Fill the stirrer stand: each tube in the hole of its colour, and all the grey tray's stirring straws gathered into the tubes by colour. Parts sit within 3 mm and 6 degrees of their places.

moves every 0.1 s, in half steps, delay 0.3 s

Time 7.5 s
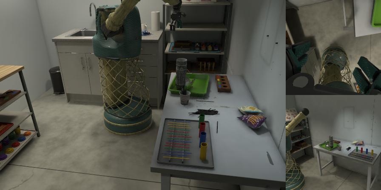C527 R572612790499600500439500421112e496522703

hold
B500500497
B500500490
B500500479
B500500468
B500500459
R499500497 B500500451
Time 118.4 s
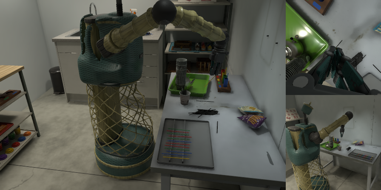C527 R614647611495599510518510402003e526541543

R555476591504494478500e532486554
R556478594502494475500e531488557
R556478594503494473500e528486559
R554480593504492472500e526486558
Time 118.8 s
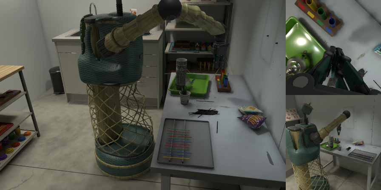C527 R626641631510599512524509403003e534538555

R554480589504492470500e521482556
R546484575504492470500e514482550
R538488562504490470500e508478545
R528492546504492472500e502476537
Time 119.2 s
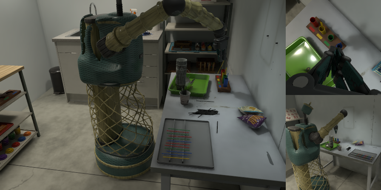C527 R637637648526595514530506405003e539536565

R519496530502494475500e496478528
R510498514501496485500e497486516
Re498494506
R501500498
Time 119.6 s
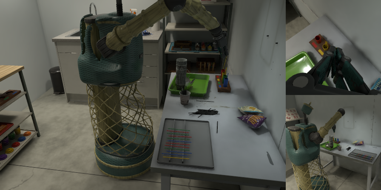C527 R644635661545588519536501407003e541531575

hold
hold
R501500498
R502504505
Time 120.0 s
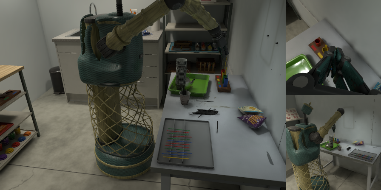C527 R645635662548586519538500407003e540530577

R503512520
R506520536
R511526546
R511532542e525514543
R506540530e522516533
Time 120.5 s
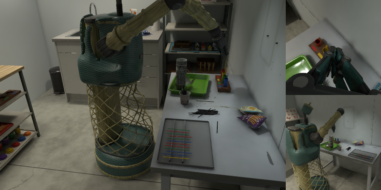C527 R646636664548586519538500407003e543530581

R503548516499500497500e519516526
R501554504
R499562504500500500500
R499568504
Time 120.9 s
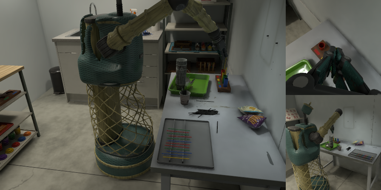C527 R648643672548586519538500407003e547533587

R497570503e522526522
R497566501e521528518
R498548499
R499522497
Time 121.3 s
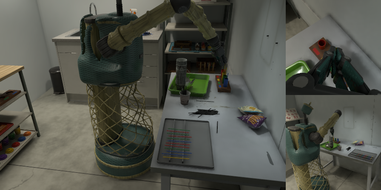C527 R648656673548586519538499407003e551537593

hold
R498498499
hold
R500500500500500500505
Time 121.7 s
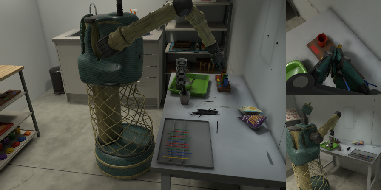C527 R647667673548586519538499407003e554541596

hold
hold
hold
R496490499
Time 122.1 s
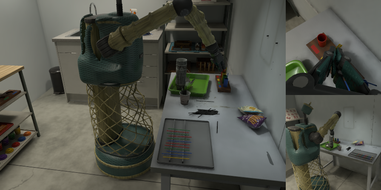C527 R647667673548585519538499407003e554541596

R489474496
R482464490500502506500
R476466483498506516500
R470474470498508523500
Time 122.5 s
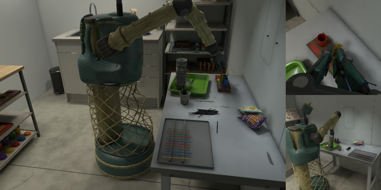C527 R647666673548586519538499407011e553541595

R467480456497508527500e488516432
R458484439498508529500
R453488422498508529500
R449494410498508529500e471512420
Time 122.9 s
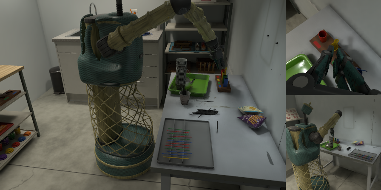C527 R642659669541590516534502406011e550538588

R446500405497508527500e469514419
R448504401498508525500e468514423
R448504399498508525500e466512429
R450506400498508525500e464512432
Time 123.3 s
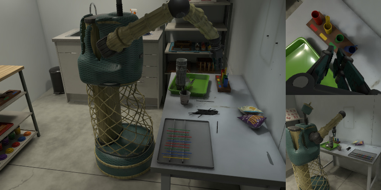C527 R632656653522597513527507404011e545541572

R450510400498508523500e464512434
R450512400497506520500e462512438
R450512400497506520500e461512442
R452512401497506520500e464514447
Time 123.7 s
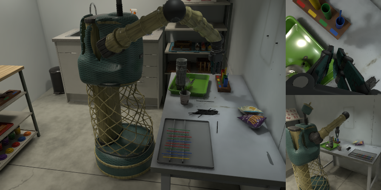C527 R619657629504599511519510402011e535543552

R453514399497506520500e462514446
R453516399497506520500e462514451
R453516399497506520500e463516453
R455516399497506520500e463516455
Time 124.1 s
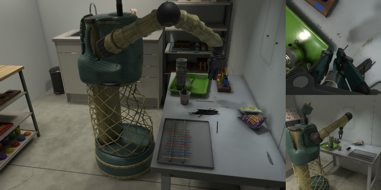C527 R610659611492599510514511402011e529545543

R455518399498506518500e463514460
R453520399498506518500e465516462
R452518401497506520500e466518463
R452518401497506520500e470520466
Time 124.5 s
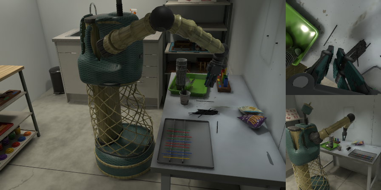C527 R599663586477597510507512401011e518549530

R452520401497506520500e471520469
R452522401497506520500e474520472
R452522401497506520500e479520476
R453520403496506522500e482522479
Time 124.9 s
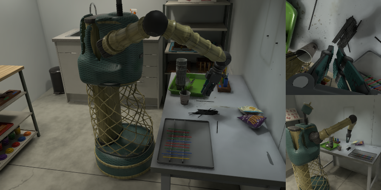C527 R588667565464593511501512401011e510554522

R453520403496506522500e485522482
R453522403496508524500e491526484
R452524402495508526500e496530486
R454526408497508527500e503530491
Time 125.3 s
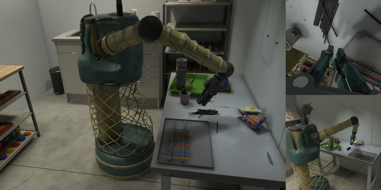C527 R578671544451586512494511401011e506558516

R454524414496508528500e511534493
R458522428496508530500e520538498
R465520443496508530500
R473518461497508527500
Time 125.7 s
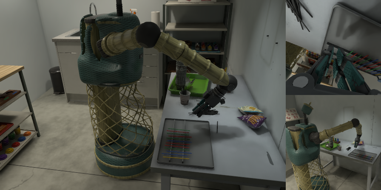C527 R568676524437576515486508401011e505565514

R482512479496508524500
R489508490496504518500
hold
R500500500499500502500
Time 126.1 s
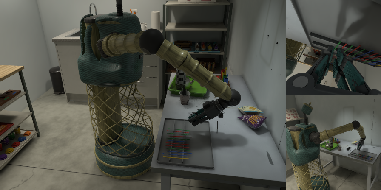C527 R561680513424562519479503402011e511572515

R499498502
hold
R496508505
R487522506
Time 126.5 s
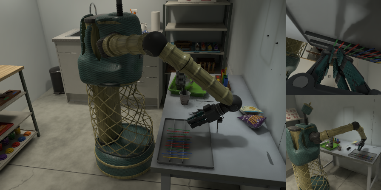C527 R560681512420557519477500403011e512573515

R483532507
R483534505e496518492
R488524504e496516492
R493512502
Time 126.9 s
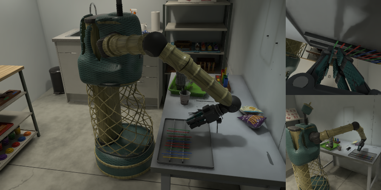C527 R558683512420557519477500403011e512574515

hold
hold
hold
hold
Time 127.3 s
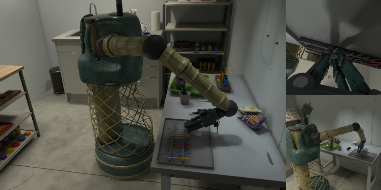C527 R556689513420557519477500403011e512577514

R500498500500500500496
hold
hold
hold
hold
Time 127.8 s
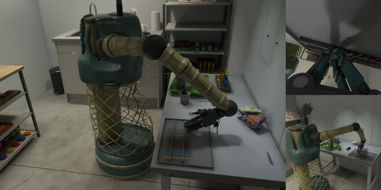C527 R556688513420557519477500403004e511577514

hold
R499482502
R501466503
R504460508500496489500
R509464516501492479500
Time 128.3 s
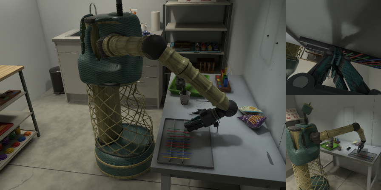C527 R556688513420557519477500403003e511576514

R517460529504490472500e456456487
R530456547502490469500e457456489
R539452563502490469500e467456497
R547450578502490469500e475454504
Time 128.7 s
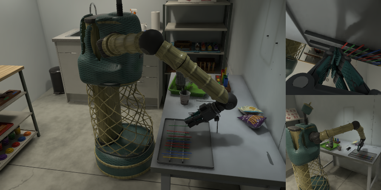C527 R557680515426565516481503402003e504567512

R549452585502492471500e484458509
R550454587504492472500e493462513
R551458590505492474500e501468515
R555458591504494476500e509470518
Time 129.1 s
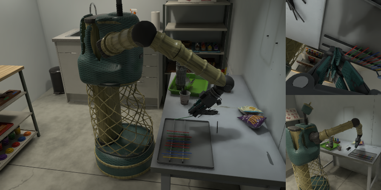C527 R565672527440579512489507401003e500559512

R555462591502494477500e514474520
R555462591502494477500e517474523
R554464593504494478500e523478525
R554466593504494478500e526478528
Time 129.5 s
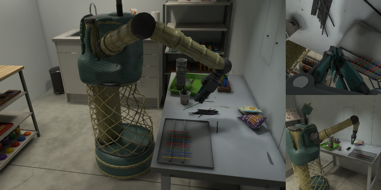C527 R576662546456589511497511401003e500552516

R556468594503492480500e529478531
R558468595503494480500e532480535
R558468595503494480500e532480535
R555470591504494478500e532482535
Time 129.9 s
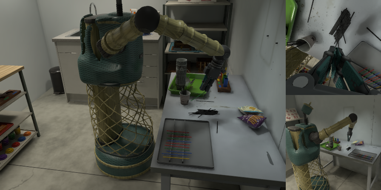C527 R588654566471595510504511401003e504546522

R556470594504494478500e534482537
R556472594504494478500e534482542
R560474595504492478500e537484545
R558474595502494477500e537484545
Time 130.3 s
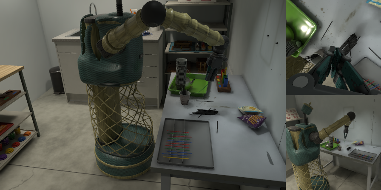C527 R600647586485598510511512401003e512541530

R559474593502494477500e537484547
R561476593502492475500e536486549
R561480593505492474500e535488551
R563480592503492473500e535486552
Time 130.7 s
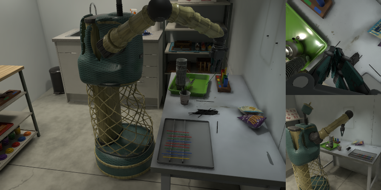C527 R614641608502599511519510402003e522536542

R564482590504492472500e534488554
R562486590502490469500e530488553
R557492579503490467500
R550496562505490468500
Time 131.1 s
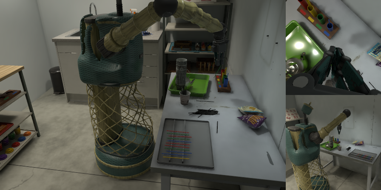C527 R628636628520597513527507404003e530533554

R540500542504492470500
R529504527502492475500
R516506516501494485500
Re502502501
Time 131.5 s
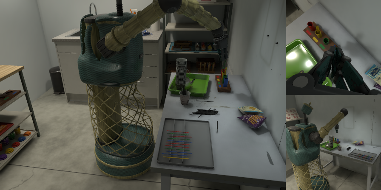C527 R638634643538591517534503406003e534531562

hold
hold
hold
R500500500
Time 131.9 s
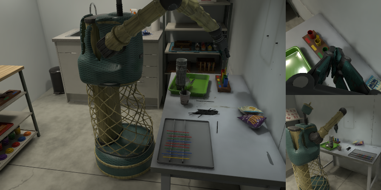C527 R642635647547586519538500408003e534529566

R502504505
R506510519
R511520536
R513528547e530512540
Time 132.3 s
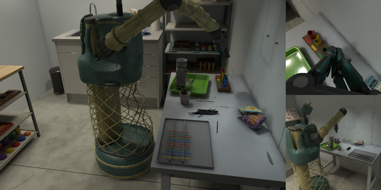C527 R642635647547586519538500408003e534530566

R513534543e531516538
R509540529e527516533
R505548515e521516524
R500556506e519518517
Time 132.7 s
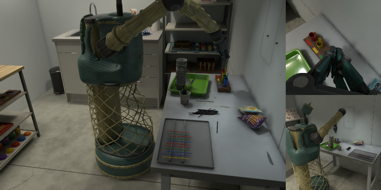C527 R644639653547586519538500408003e539531571

R499562502
R499566502
R499568502
R499566502e523528519
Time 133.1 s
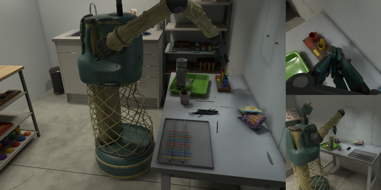C527 R646649657547586519538500407003e544535577

R500548500
R499522497
hold
hold
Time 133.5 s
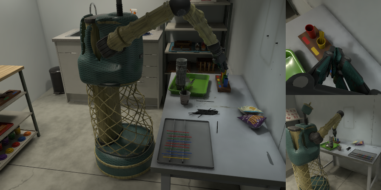C527 R646664658547586519538500408003e549540582

hold
R500500500502500501505
R500500500
hold
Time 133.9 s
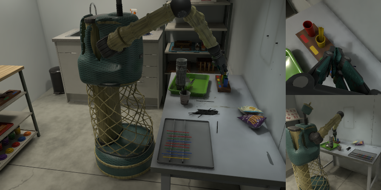C527 R646666657548586519538500407003e550541583

hold
R496490501
R489474496
R482464490498504506500
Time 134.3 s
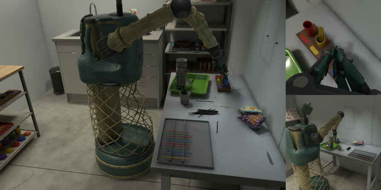C527 R646667657547586520538501407011e550541582

R477466481497506516500
R471472469498508525500
R463478453498508529500e483518435
R457484436498508529500e478518429
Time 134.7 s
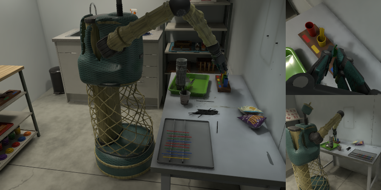C527 R643662656546587519537501407011e547538581

R449490421498508529500e472514429
R444496411498510529500e466512429
R445500404496510528500e465514430
R445504402497508527500e464514434
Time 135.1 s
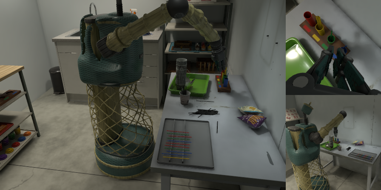C527 R636657647530594515531506405011e543540568

R444506400497506527500e462512438
R445508398498506525500e460512439
R447510399496508522500e460512444
R447514399496508522500e462514446
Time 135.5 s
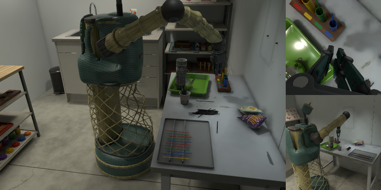C527 R624657627512599513523510403011e535542553

R448514401496506522500e462514451
R448516399496506522500e462514453
R448516399497506520500e463514455
R448516399497506520500e462514457
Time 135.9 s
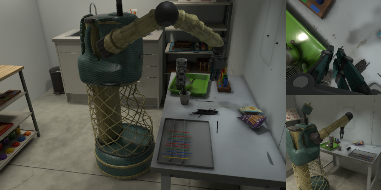C527 R612658606496599511516512402011e526545540

R450516402497506520500e465516462
R450518402497506520500e466516465
R450518400497506520500e470518466
R448520399496506522500e471518469
